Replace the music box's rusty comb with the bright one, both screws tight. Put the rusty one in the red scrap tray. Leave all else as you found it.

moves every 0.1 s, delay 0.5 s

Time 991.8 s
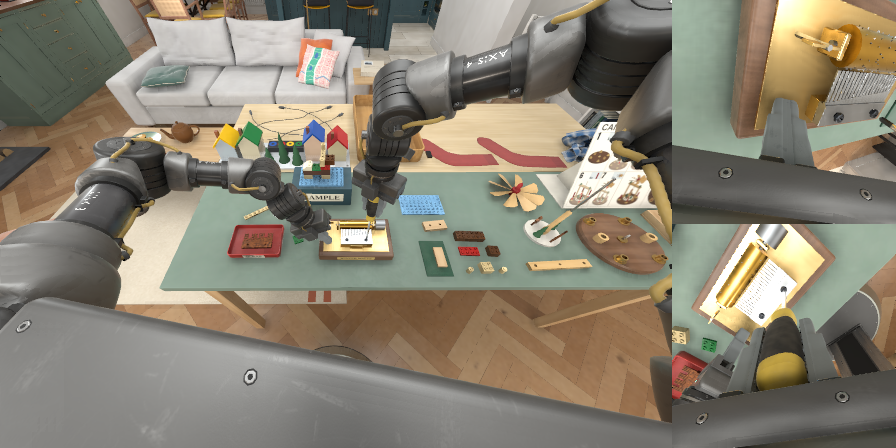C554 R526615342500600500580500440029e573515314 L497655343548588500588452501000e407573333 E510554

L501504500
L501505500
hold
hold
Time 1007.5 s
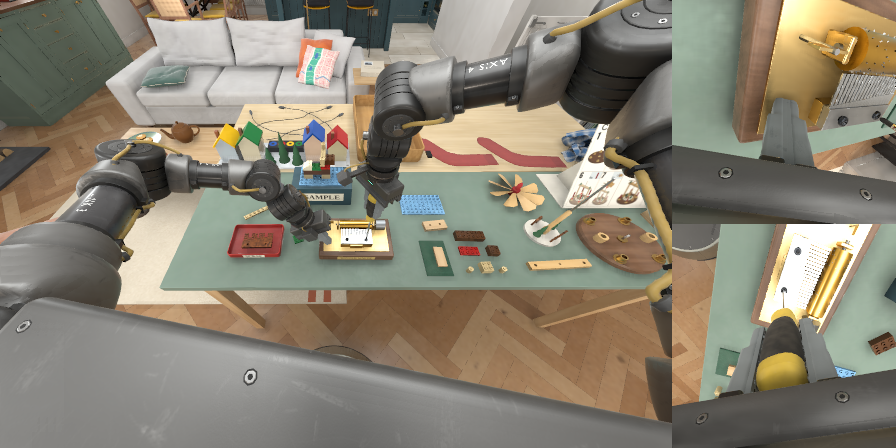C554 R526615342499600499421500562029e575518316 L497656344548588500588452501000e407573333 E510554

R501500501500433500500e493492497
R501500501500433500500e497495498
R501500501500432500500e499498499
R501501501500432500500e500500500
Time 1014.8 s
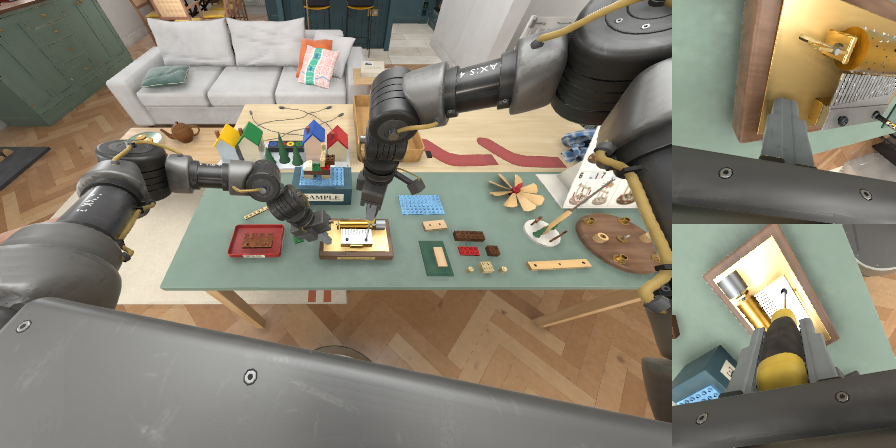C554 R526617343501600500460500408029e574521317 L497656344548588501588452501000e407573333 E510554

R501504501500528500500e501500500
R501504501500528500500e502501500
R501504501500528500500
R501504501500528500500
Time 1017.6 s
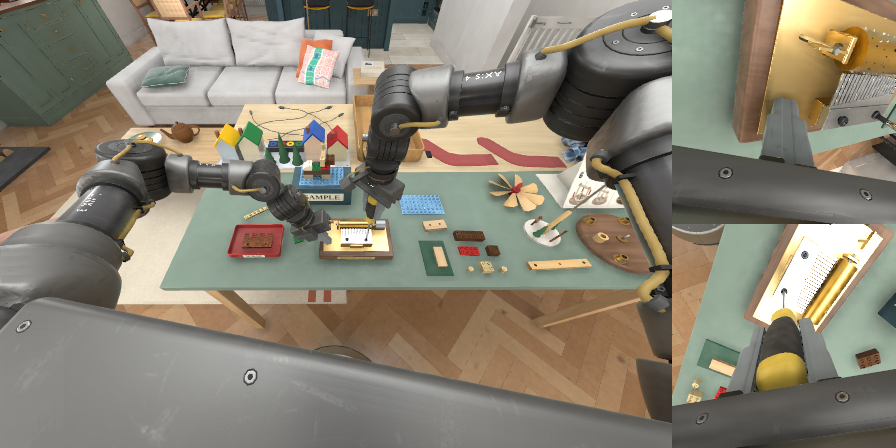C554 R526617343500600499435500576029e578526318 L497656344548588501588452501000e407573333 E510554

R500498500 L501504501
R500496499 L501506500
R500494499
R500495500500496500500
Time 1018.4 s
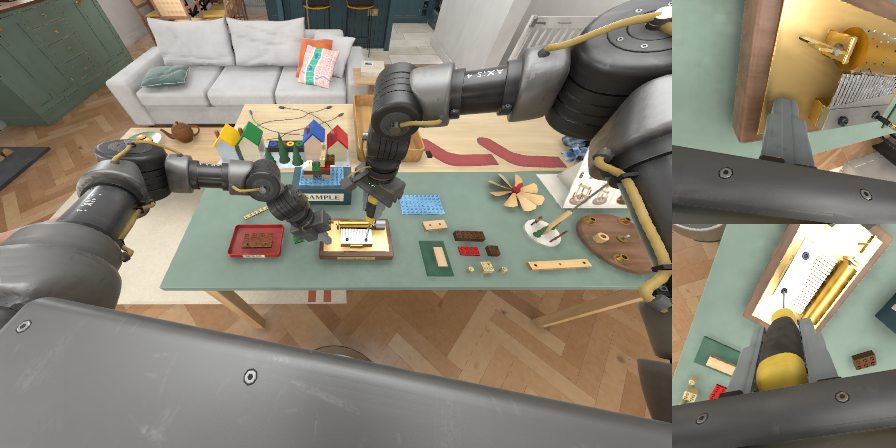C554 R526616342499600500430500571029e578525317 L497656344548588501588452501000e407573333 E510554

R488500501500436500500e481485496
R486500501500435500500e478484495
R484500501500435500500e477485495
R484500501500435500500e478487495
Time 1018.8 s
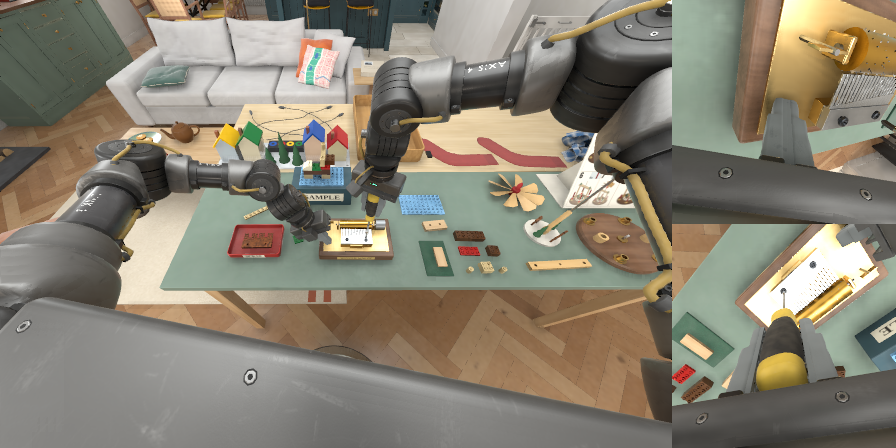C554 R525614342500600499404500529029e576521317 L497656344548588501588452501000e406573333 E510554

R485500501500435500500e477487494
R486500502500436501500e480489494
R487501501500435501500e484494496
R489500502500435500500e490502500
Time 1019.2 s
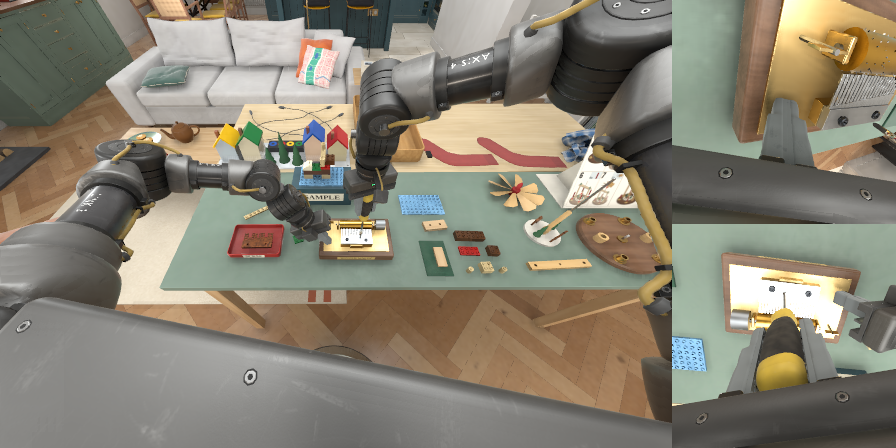C554 R519614342501600500422500437029e568516315 L497656344548588500588452501000e407573333 E510554

R492501501500434500500e494504501
R495501501500435500500e496503501
R497502501500435500500e498502501
R499503501500440500500
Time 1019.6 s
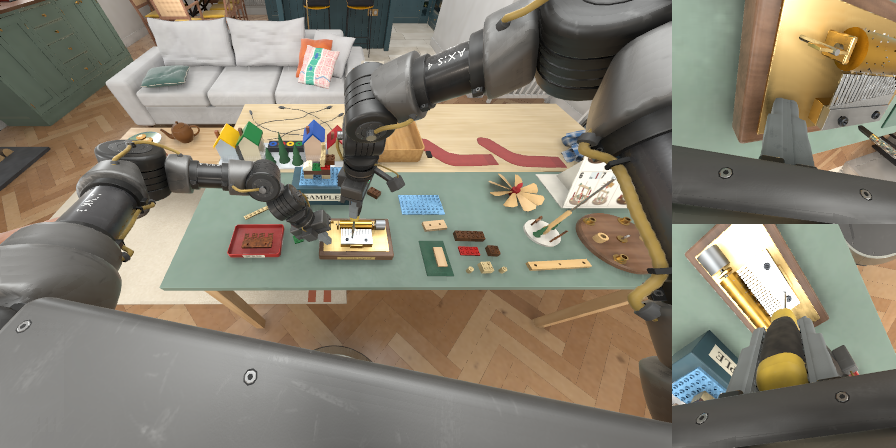C554 R513614342500600500497500400029e560512313 L497656344548588500588452501000e407573333 E510554

R500503501500459500500
R501501501500481500500
R501500501
hold
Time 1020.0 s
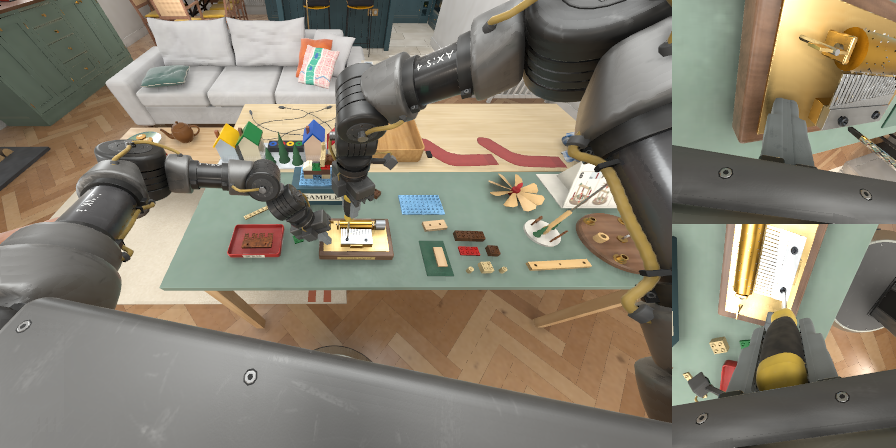C554 R511615342500600501566500425029e558513313 L497656344548588501588452501000e407573333 E510554

hold
R501505502500502500500
R501508502500508500500
R501507502499528500500
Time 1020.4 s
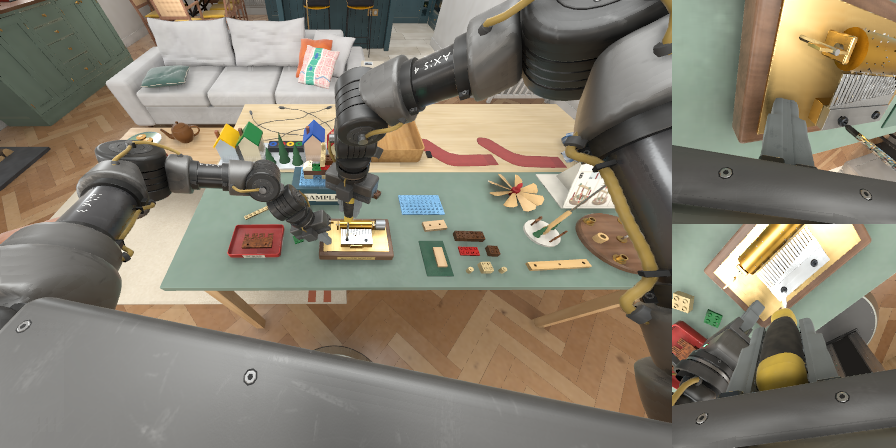C554 R511615342500600501589500454029e557512313 L497656344548588500588452501000e407574333 E510554

R501503502499550500500
R501503501500564501500
R501503501500568501500
R501503501500568500500
R500503501500568500500
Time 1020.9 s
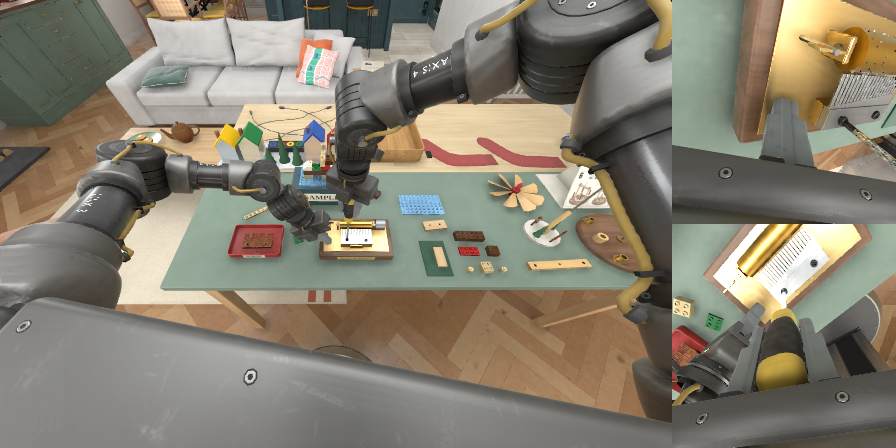C554 R511617343501600501576500436029e557514314 L497656344548588501588452501000e407574333 E510554

R500503501500567500500
R501503501500567501500
R501503502500567501500e506514504
R501503502500568501500e504508502
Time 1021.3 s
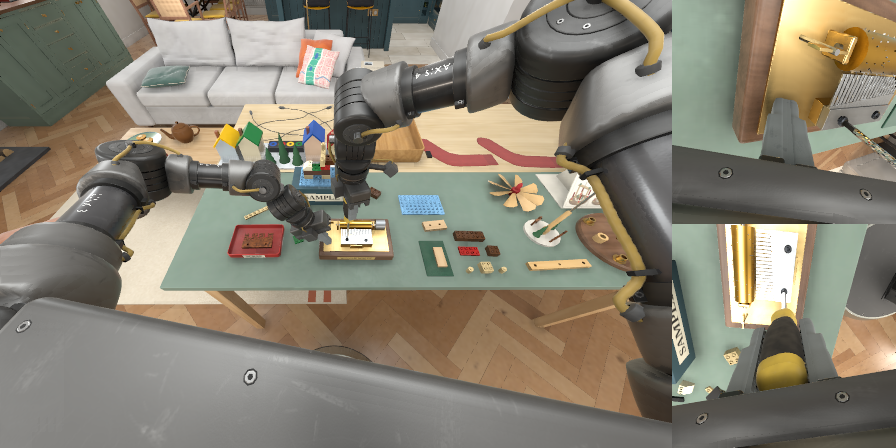C554 R511617343501600500510500401029e561520316 L497656344548588501588452501000e406574333 E510554

R500503502500568500500e500501500
R500503501500567500500
R500503501500568499500e500501500
R501503502500568500500e501500500
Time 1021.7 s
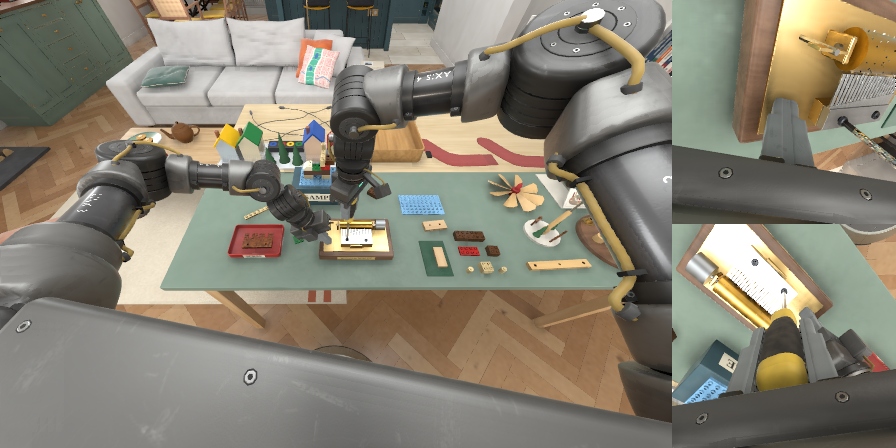C554 R511617343500600500430500429029e563526318 L497656344548588501588452501000e407574333 E510554

R501503502500567500500e500499500
R501503502500567500500e501503501
R501503502500567499500e500504501
R501503502500567499500e499501500
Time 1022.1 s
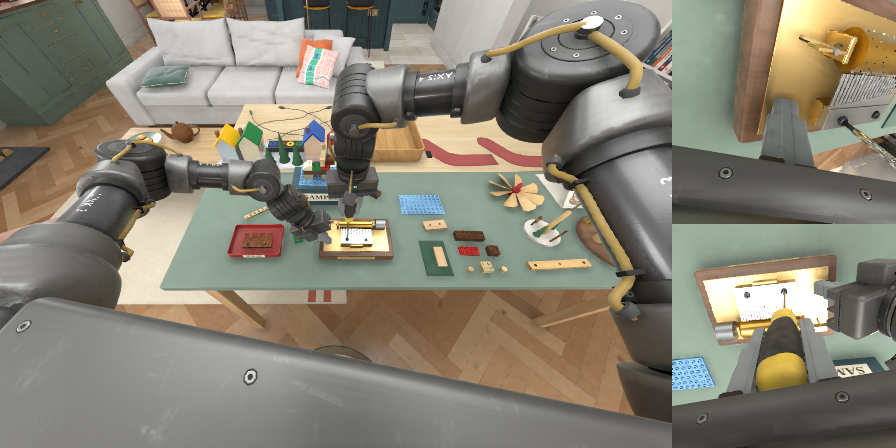C554 R511616343500600499401500510029e564527319 L497656344548588501588452501000e407573333 E510554

R501503501500567499500e499501500
R501503501500567499500e498500500
R501503501500567499500e500501500
R501503501500564500500e498499500
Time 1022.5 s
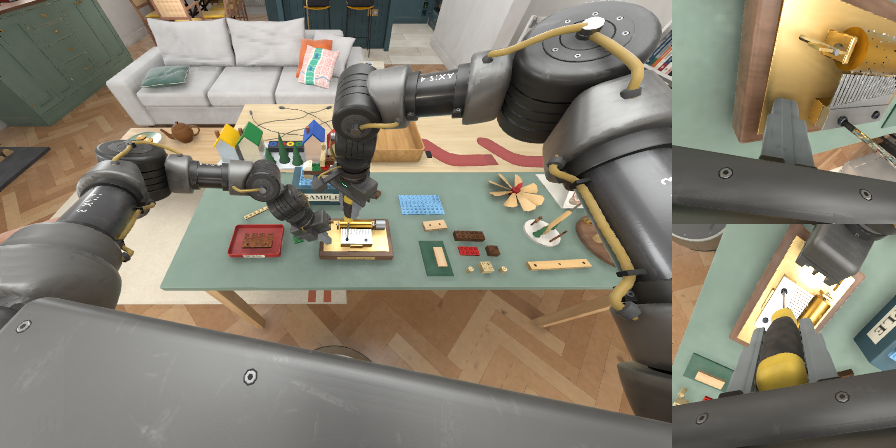C554 R511617343499600499445500583029e564527319 L497656344548588501588452501000e407573333 E510554

R501499501500543500500
R501496501500516500500
R501496501500480499500
R500498501500452499500
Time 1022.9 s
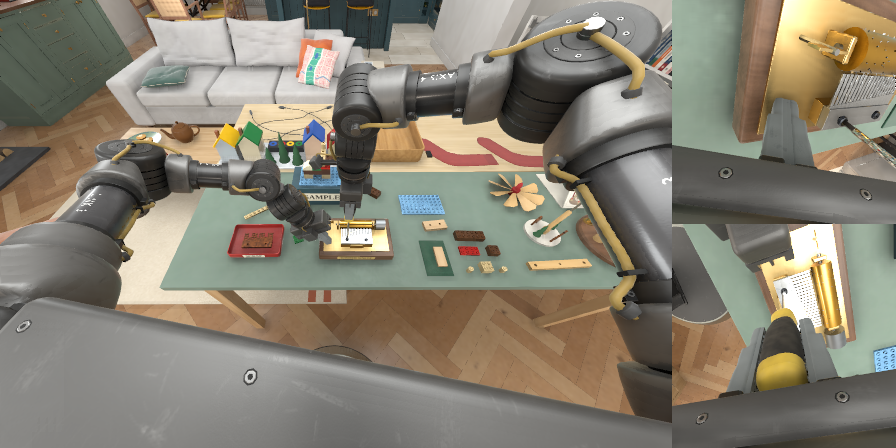C554 R511617343499600500529500596029e564527318 L497656344548588501588452501000e407573333 E510554

R500500501500436500500
R500499502500434500500
R501500501500434500500
R500500501500432500500e491483494
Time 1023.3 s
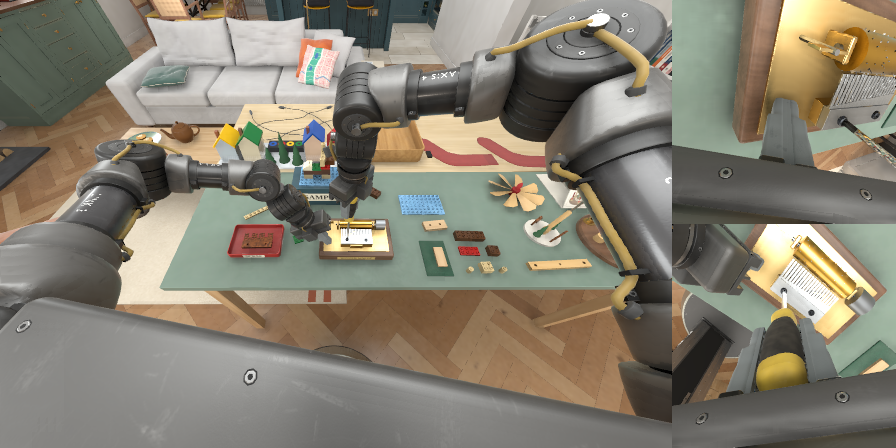C554 R511616343500600501555500584029e564526318 L497656344548588500588452501000e406573333 E510554

R500501500500433500500
R500500501500433500500
R501500501500433500500
R501500501500433500500e494490495
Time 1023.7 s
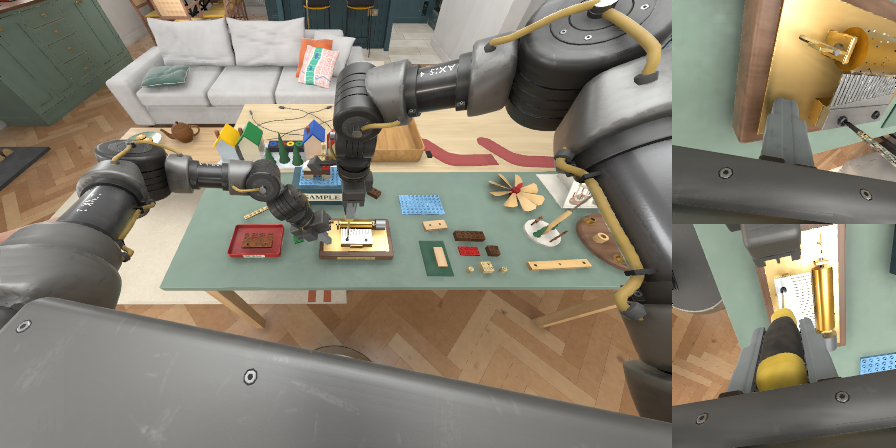C554 R511615343500600500462500592029e562521316 L497656344548588500588452501000e406573333 E510554

R501500501500434500500e498497498
R501500501500433500500e501501500
R501500501500432500500e500500500
R500500501500433500500e500500500
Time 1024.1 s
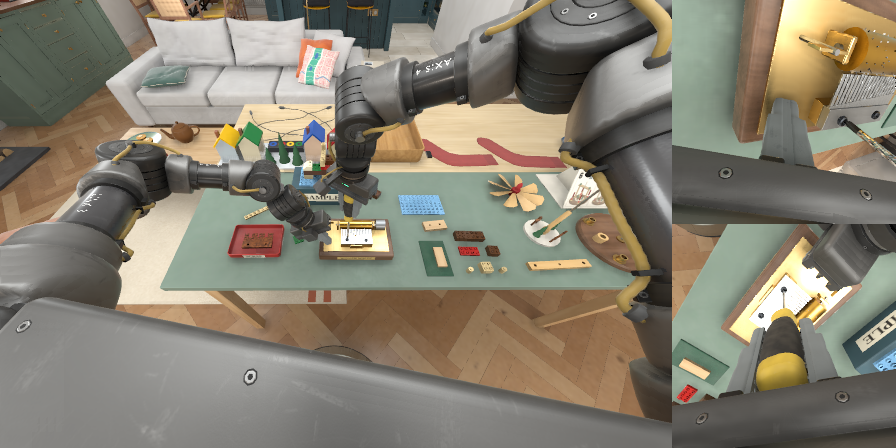C554 R511616343500600500407500538029e558515314 L497656344548588500588452501000e407574333 E510554

R500500501500433500500e500501501
R500500501500433500500e500501501
R501501501500433500500e500500500
R501501501499432500500e500501500
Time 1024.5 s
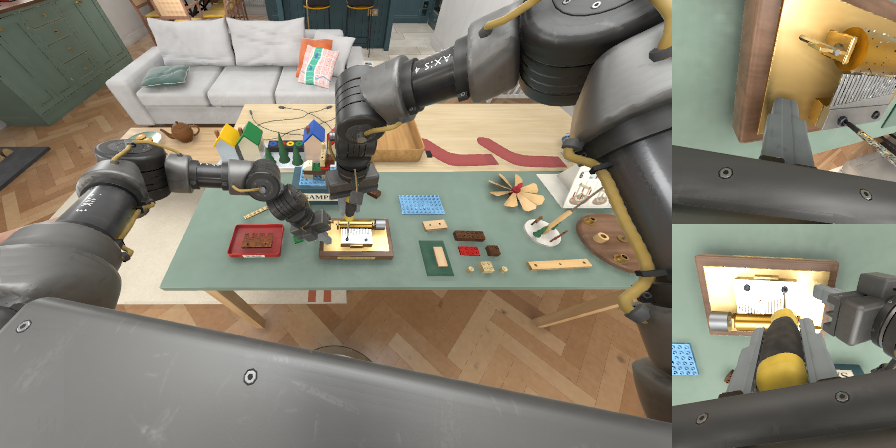C554 R511615343500600500412500452029e558514313 L497656344548588500588452501000e406573333 E510554

R501500501500433500500e499498499
R500500501500433500500e500500500
R500500501500433500500e499498499
R500500501500437500500
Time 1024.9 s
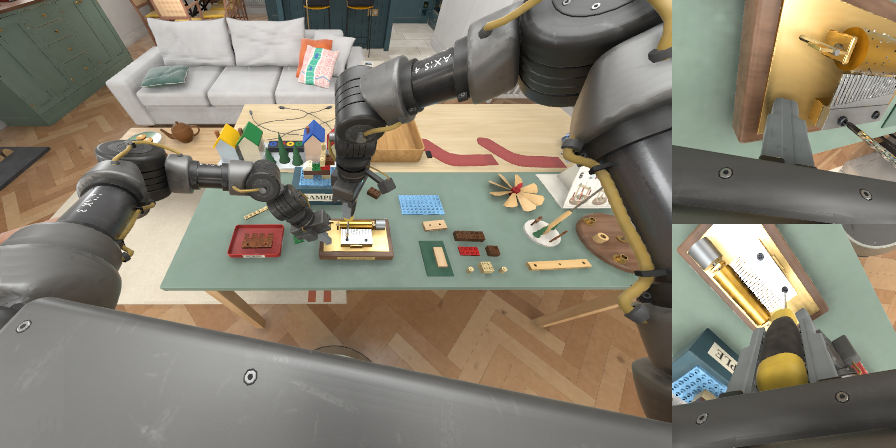C554 R511615343500600500482500402029e558514313 L497656344548588500588452501000e407573333 E510554

R501500502500457500500
hold
hold
hold
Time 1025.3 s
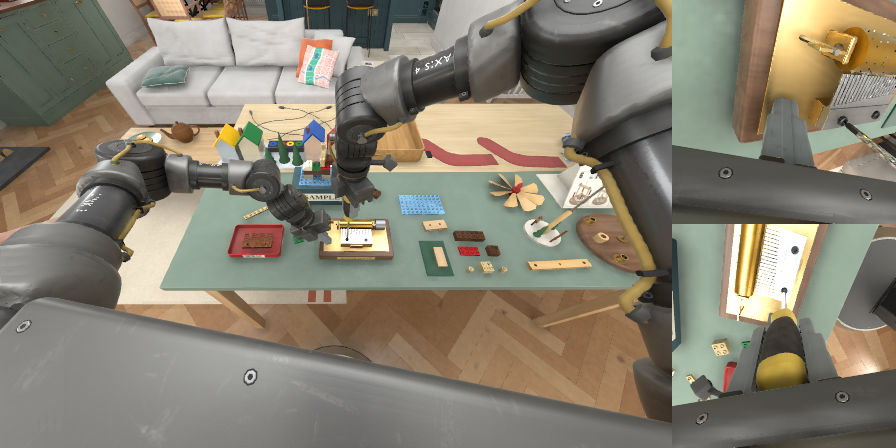C554 R511615343500600500565500424029e558514313 L497656344548588501588452501000e407573333 E510554

R501504501500502500500
R501507500500508500500
R501507500500528500500
R500504501499550500500
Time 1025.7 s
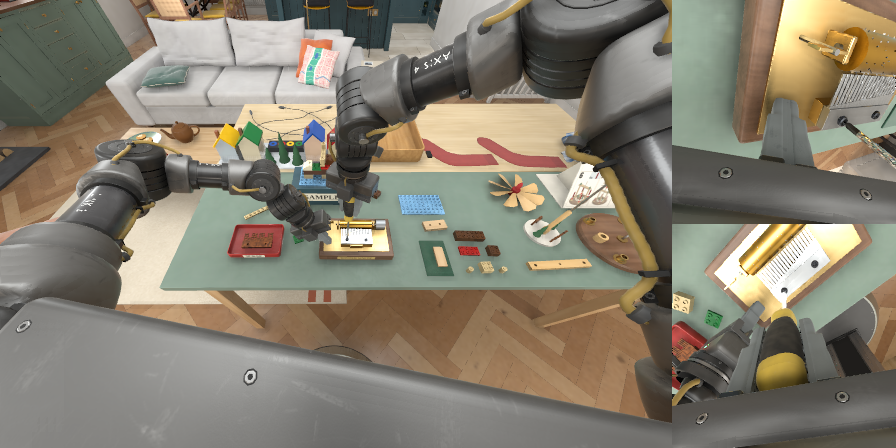C554 R511615343500600501589500454029e557512312 L497656344548588500588452501000e407573333 E510554

R500503501499563500500
R500503501499567500500
R501503501500568501500
R501503501500567501500
R501503501500567501500
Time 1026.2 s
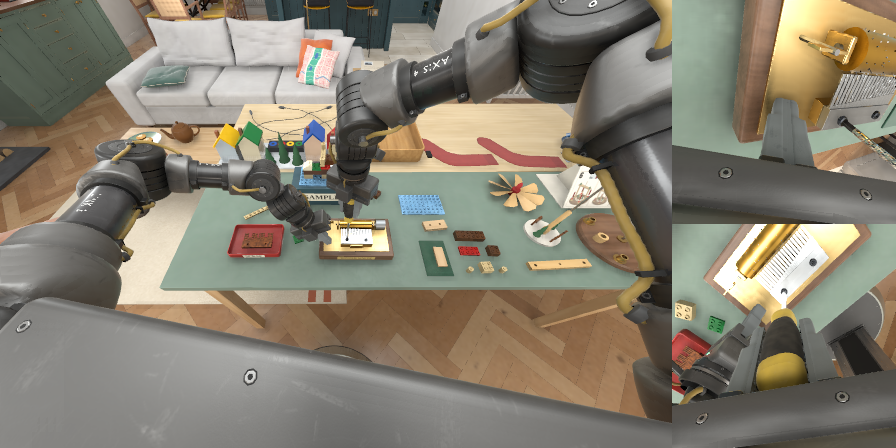C554 R511617343500600501569500428029e558515314 L497656344548588501588452501000e407573333 E510554

R500503501500567500500
R500503502500567500500
R500503502500567500500e503508502
R501503502500567500500e502504501
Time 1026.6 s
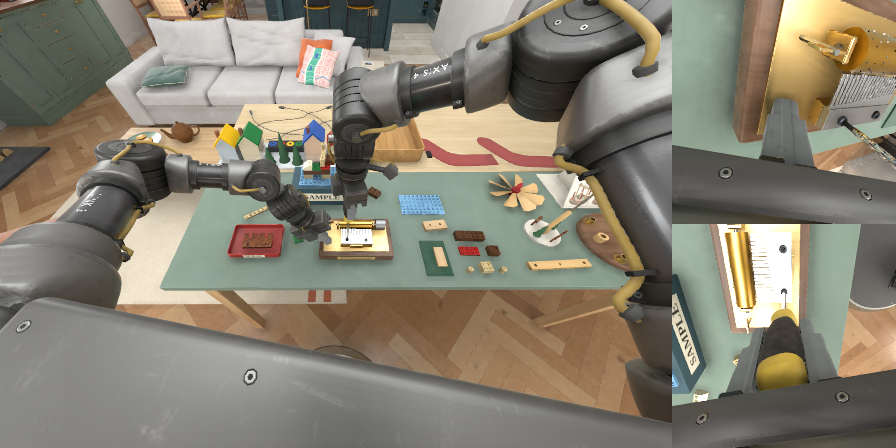C554 R511617343500600500488500401029e562521317 L497656344548588501588452501000e407573333 E510554

R501503502501567500500e501500500
R500503502501568500500e500502501
R501503502500568500500e500502501
R501503502500568500500e499499500
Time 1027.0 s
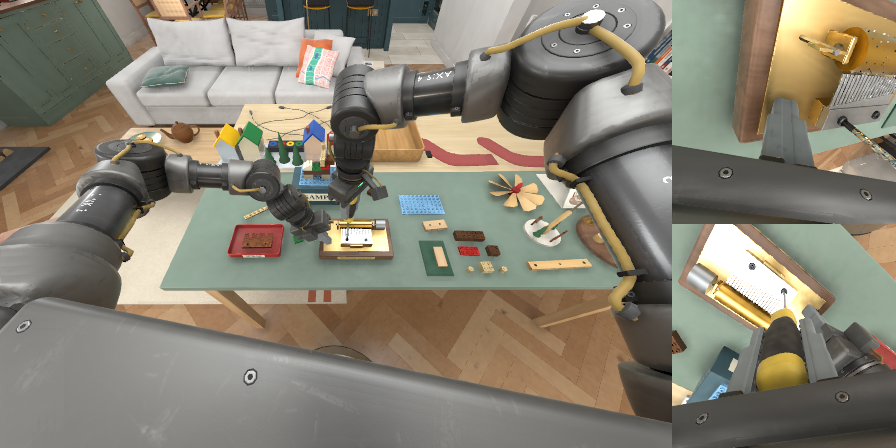C554 R511617343500600499422500438029e563527318 L497656344548588501588452501000e407573333 E510554

R501503502500567500500
R501503502500567499500e499501500
R501503502500567499500e498504501
R501503502500566499500e499497499
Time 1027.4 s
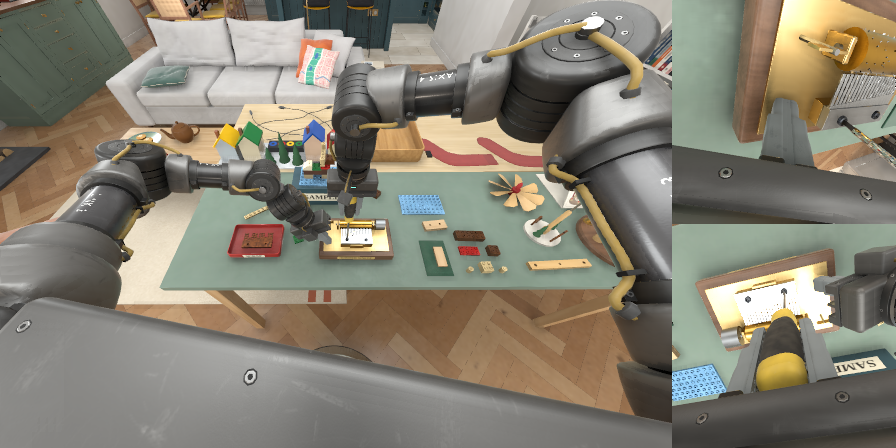C554 R511617343500600499402500521029e564527319 L497656344548588501588452501000e407573333 E510554

R501503501500567499500e499500500
R501503501500568499500e497500500
R501503501500563499500
R501499501500542499500
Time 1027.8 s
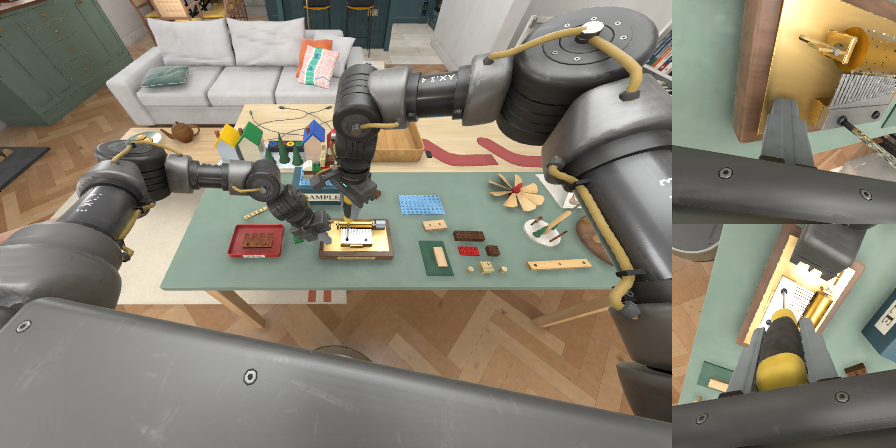C554 R511617343499600499455500589029e564528319 L497656344548588501588452501000e407573333 E510554

R502496501500515500500
R502496501500480500500
R501498501500453500500
R500500501500437500500
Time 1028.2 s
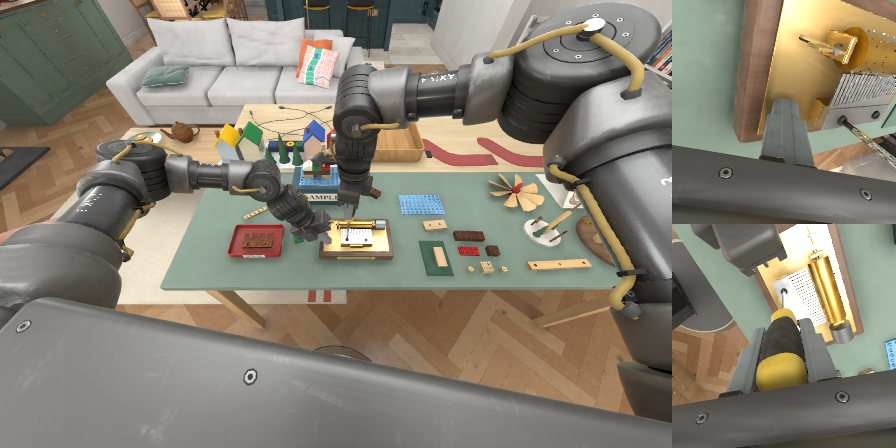C554 R511617343499600500540500592029e564528319 L497656344548588501588452501000e407573333 E510554

R499499501500433500500
R500500501500432500500
R500500501500433500500e491482494
R501501501500433500500
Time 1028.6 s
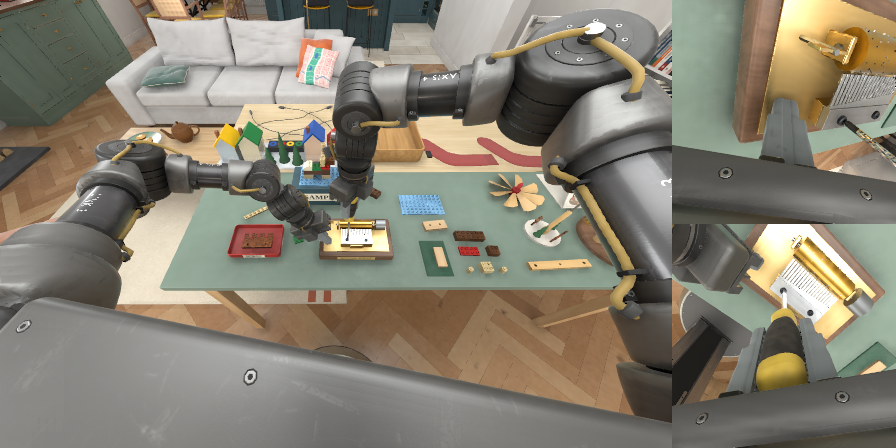C554 R512616343499600500547500588029e565527318 L497656344548588500588452501000e406573333 E510554

R501500501500433500500
R500500501500433500500
R500500501500433500500
R500500501500433500500e494490495
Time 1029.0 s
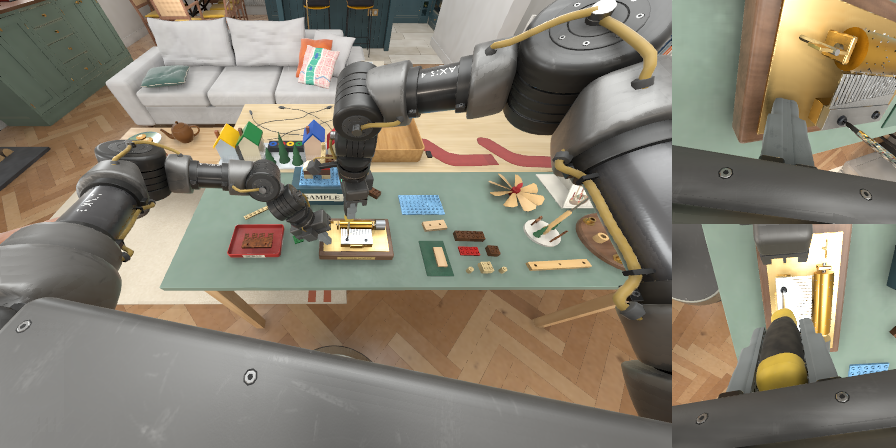C554 R511616343499600500461500592029e562522317 L497656344548588501588452501000e407573333 E510554

R501500501500433501500e499496498
R501500501500433501500e500497499
R501500501500432500500e500498499
R501500501500433500500e499500500
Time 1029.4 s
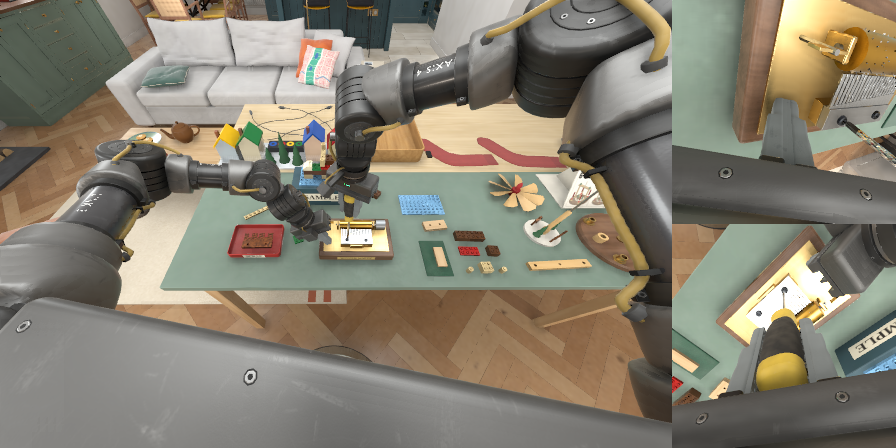C554 R511616343500600499404500528029e559516314 L497656344548588500588452501000e407573333 E510554

R500501501500433500500e500500500
R501500501500433500500e500499500
R501501501500432500500e501500500
R501500501500433500500e500500500
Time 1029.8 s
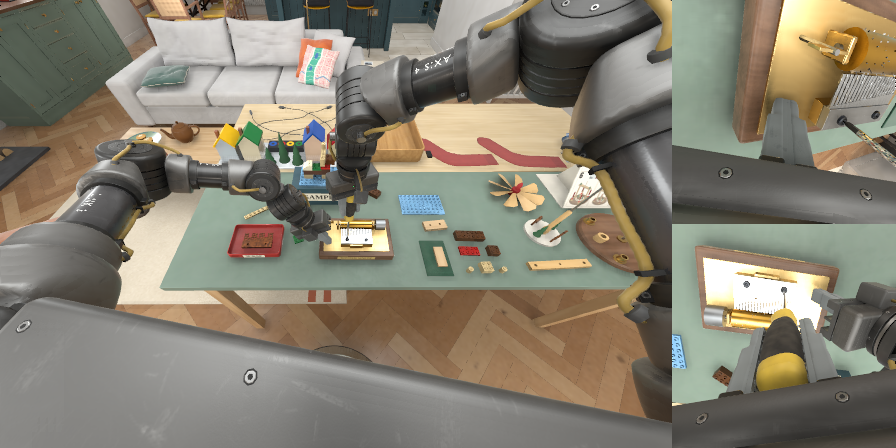C554 R511616343500600500425500434029e558514313 L497656344548588500588452501000e406573333 E510554

R500500501500432500500e501500500
R500500501500433500500
R500501501500437500500e496494497
R501500501500457500500
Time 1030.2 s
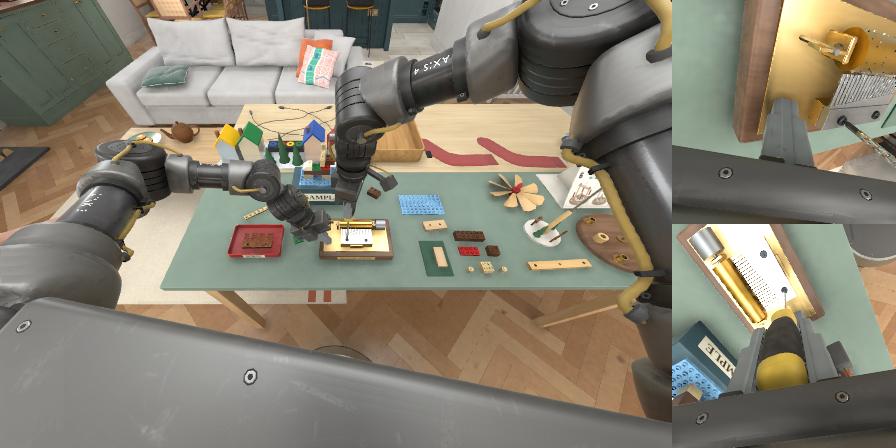C554 R511616343501600500493500400029e558514313 L497656344548588500588452501000e407574333 E510554

hold
R501500501
hold
hold
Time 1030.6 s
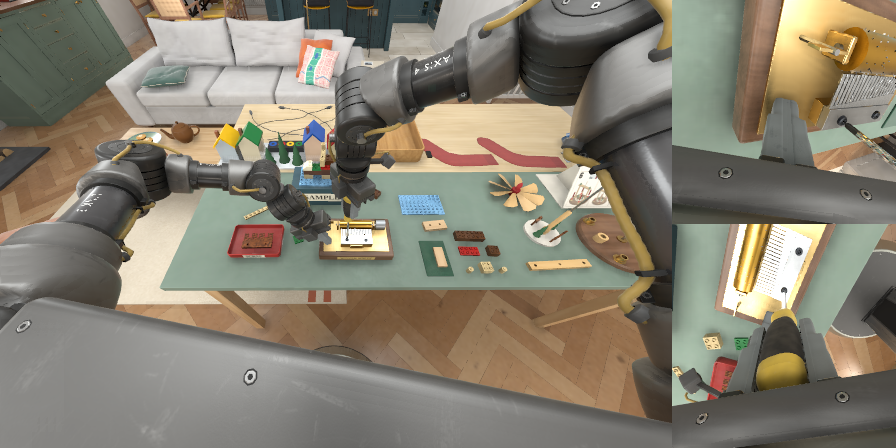C554 R511616343500600500573500432029e557513313 L497656344548588500588452501000e407573333 E510554

R500505501500502500500
R500508501500508500500
R501507501500528500500
R501503501500550500500
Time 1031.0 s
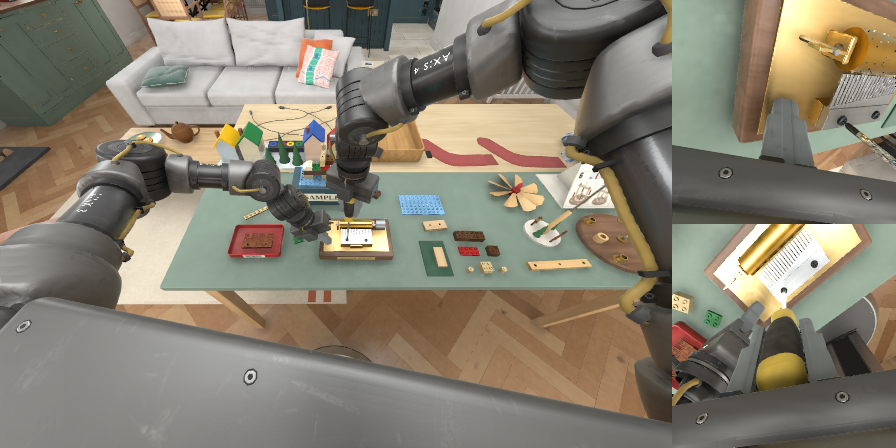C554 R511616343500600501589500454029e557512312 L497656344548588500588452501000e407573333 E510554

R501503501500563500500
R501503502500567500500
R501503502500567501500
R501503502500567500500
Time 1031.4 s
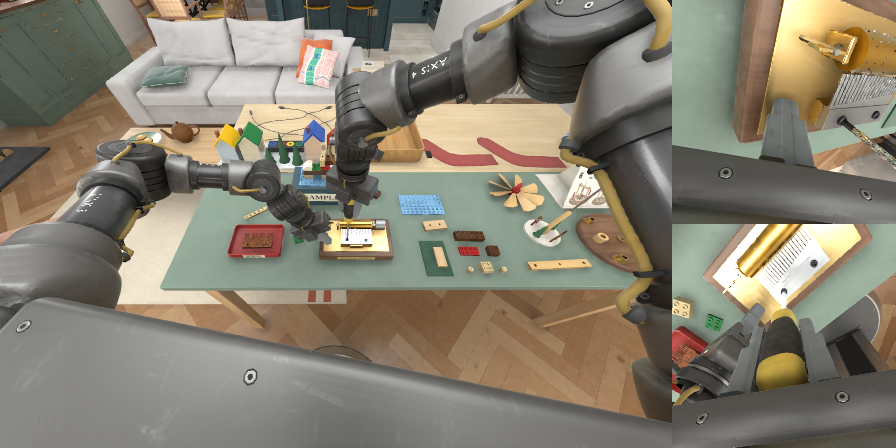C554 R511617343501600501581500442029e557514313 L497656344548588501588452501000e407574333 E510554

R501503501500568500500
R500503501500567500500
R501503501500568500500
R501503502500568500500e503508502
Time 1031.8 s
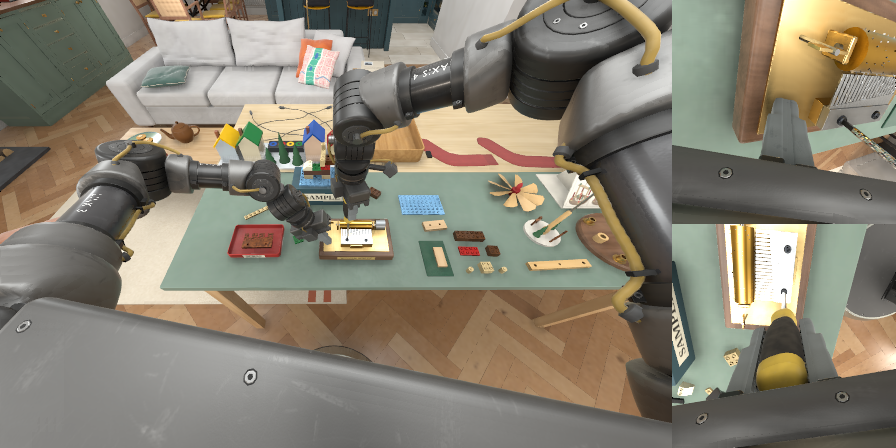C554 R511617343501600500511500401029e560520316 L497656344548588501588452501000e407574333 E510554

R501503502500568500500e502504501
R501503502500567500500e500500500
R500503502500567500500e502504501
R501503502500567500500e501503501
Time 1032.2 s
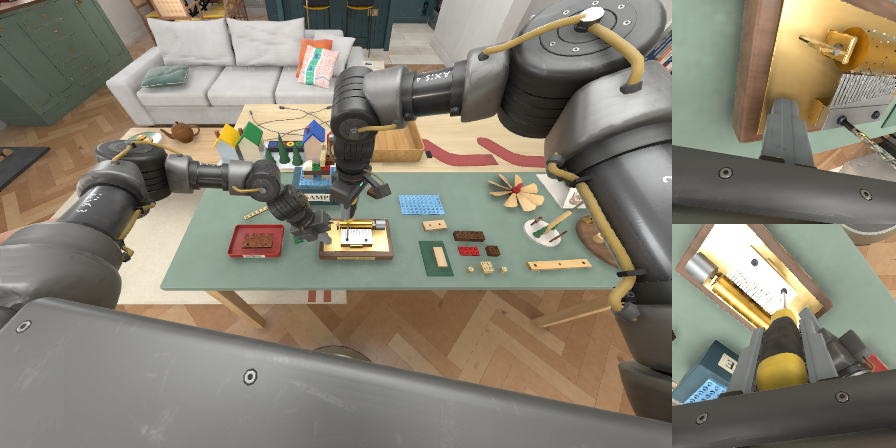C554 R511617343501600499430500429029e563527318 L497656344548588501588452501000e407574333 E510554

R501503502500567499500e500501500
R501503502500568499500e501501500
R501503502500568499500e500500500
R501503501500567499500e500503501
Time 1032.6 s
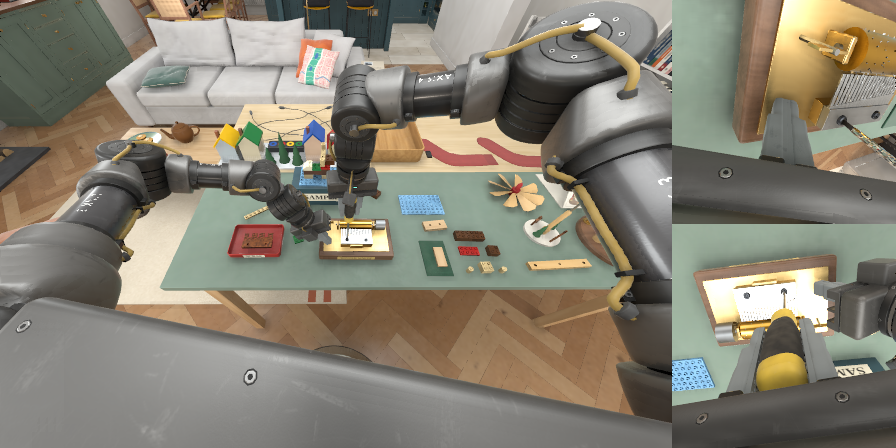C554 R511617343500600499400500510029e564527319 L497656344548588501588452501000e407573333 E510554

R501503501500567499500e500500500
R501503501500567499500e500501500
R501503502500567500500e499500500
R501503501500564500500
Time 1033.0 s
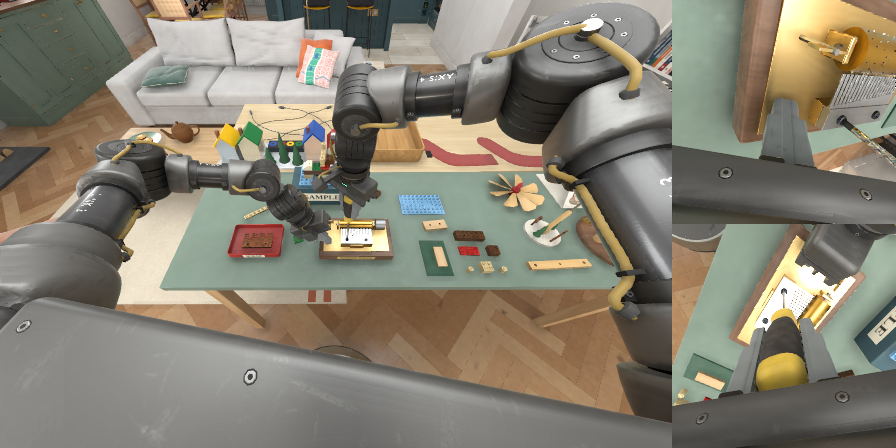C554 R511617343499600499445500583029e564527319 L497656344548588501588452501000e407573333 E510554

R501500501500542500500
R501496501500515500500
R501496502500480500500
R501497501500453499500
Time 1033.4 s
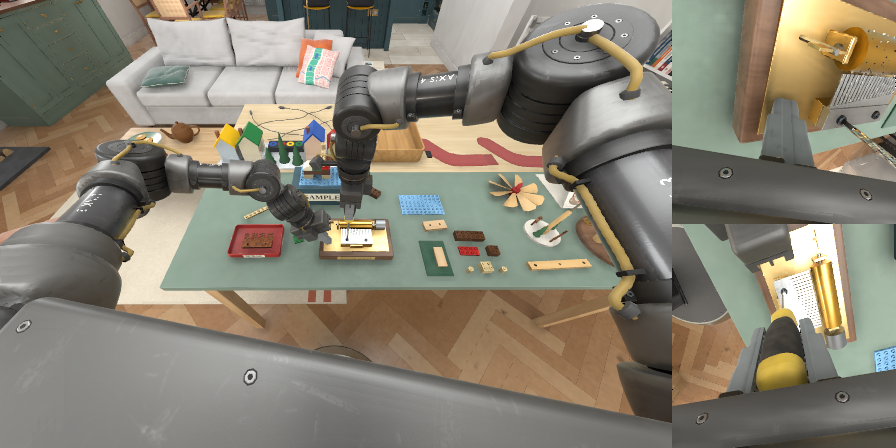C554 R511617343499600500530500595029e564528319 L497656344548588501588452501000e407573333 E510554

R500500501500437499500
R500499501500433500500
R500500501500433500500
R501500501500432500500e493482494
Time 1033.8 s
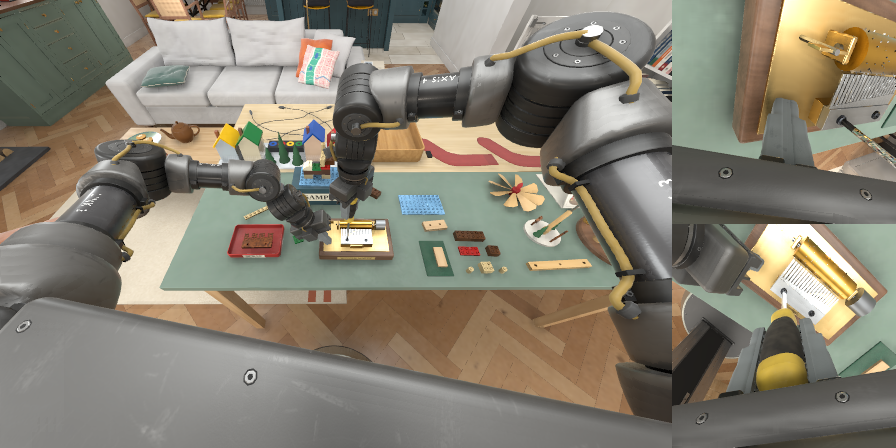C554 R511616343499600500547500588029e565528319 L497656344548588501588452501000e406573333 E510554

R500501501500433500500
R500500501500433500500
R500500501500433500500
R501500501500433500500
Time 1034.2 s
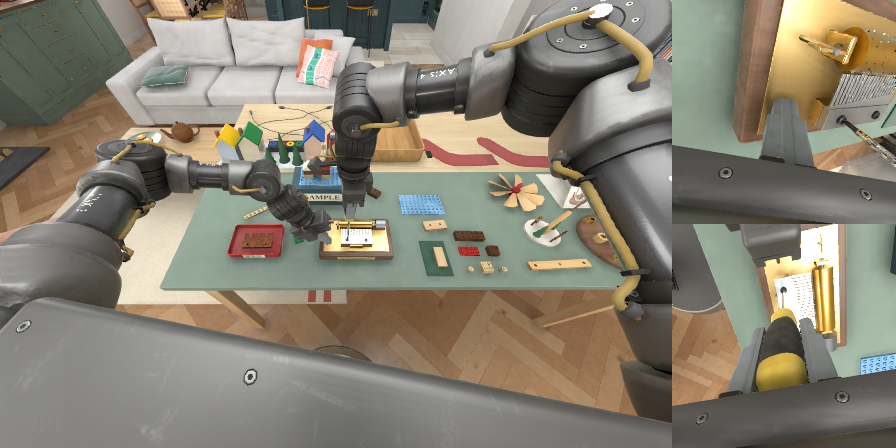C554 R511616343499600500472500596029e563523317 L497656344548588500588452501000e407573333 E510554

R501500501500432500500
R500500501500432500500e497496498
R500500501500433500500e500501500
R501500501499433500500e501502501
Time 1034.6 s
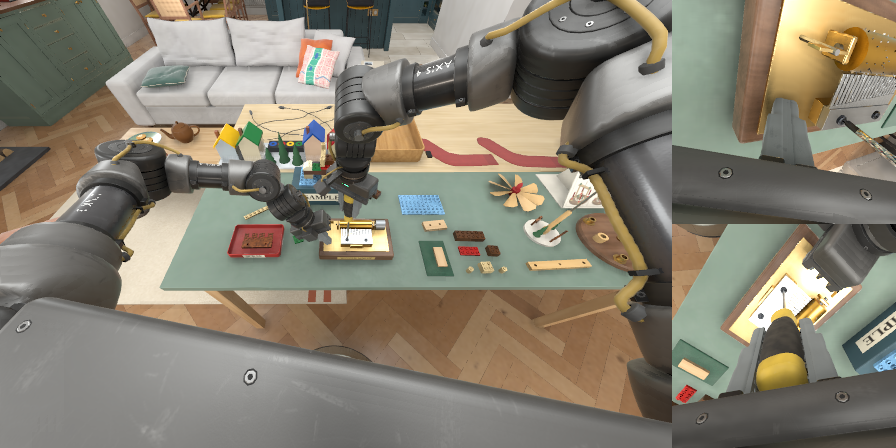C554 R511616343500600500408500539029e560517315 L497656344548588500588452501000e407573333 E510554

R501501501500433500500e500500500
R501500501500433500500e501500500
R500501500500433500500e500500500
R501500501500433500500e500499500
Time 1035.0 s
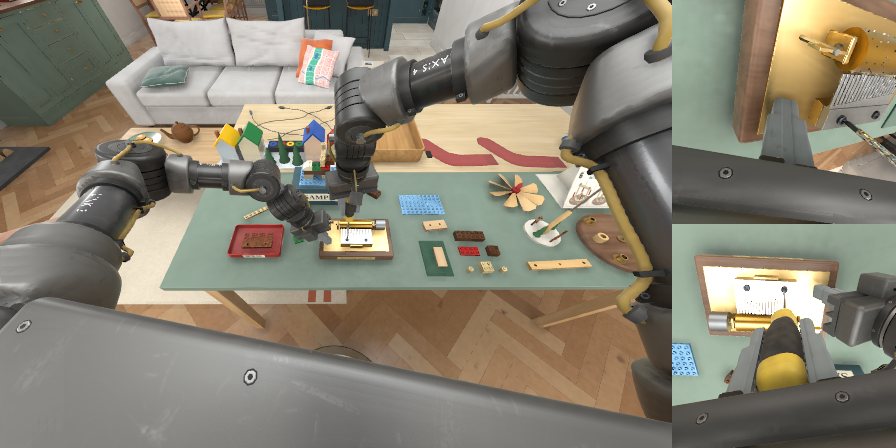C554 R511616343501600500418500443029e558514314 L497656344548588500588452501000e407573333 E510554

R500501501500433500500e499498499
R501500501499433500500e501500500
R501500501499432500500
R501500502500437500500
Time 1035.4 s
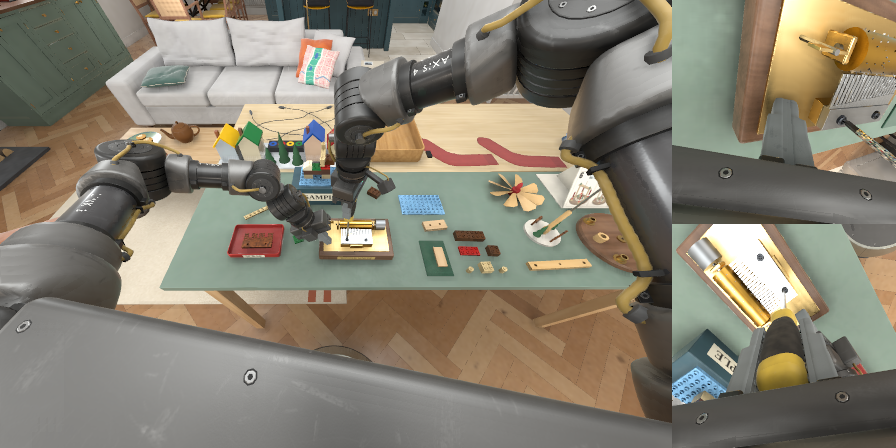C554 R511616343501600500482500402029e558514314 L497656344548588500588452501000e407573333 E510554

R500500501500458500500
R500500501500481500500
hold
hold
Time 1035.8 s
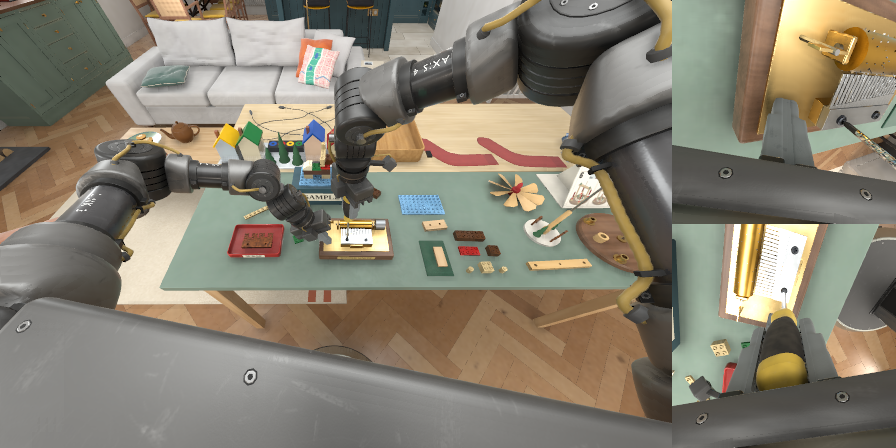C554 R511616343500600500566500425029e557514313 L497656344548588500588452501000e407573333 E510554

hold
R500504500500503500500
R500507500500508500500
R500507501500526500500
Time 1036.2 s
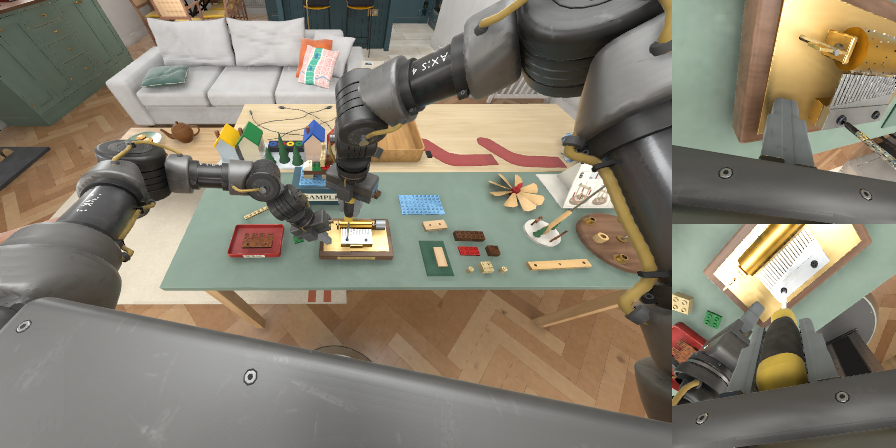C554 R511616343500600501589500454029e556512312 L497656344548588500588452501000e407573333 E510554

R500503501500546500500
R500503501500559500500
R501503501500562501500
R501503502500563501500
R501503502500563501500
